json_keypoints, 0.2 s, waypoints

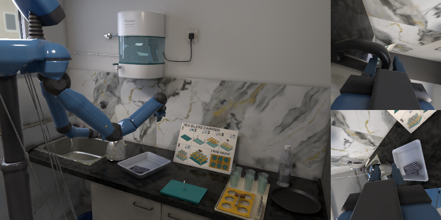R 673 -6 387, 28 69 -67, 17 -72 -67, 34. L 561 420 158, 93 -36 -6, 5 -2 100, 45. Base. Camera -44 -1391 810, 47 85 -23, 87 -48 2
{"right": {"points": [639.8, -88.3, 467.7, 668.2, 13.6, 404.9, 677.4, -25.4, 368.9]}, "left": {"points": [449.5, 462.4, 165.2, 563.1, 419.0, 190.7, 559.6, 420.2, 125.9]}, "base": [0.0, 0.0, 0.000]}

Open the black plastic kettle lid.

{"right": {"points": [639.9, -88.2, 467.7, 668.2, 13.7, 404.9, 677.5, -25.3, 368.9]}, "left": {"points": [448.9, 462.2, 160.4, 561.0, 419.1, 192.3, 561.0, 419.4, 127.9]}, "base": [-0.1, 0.1, 0.000]}
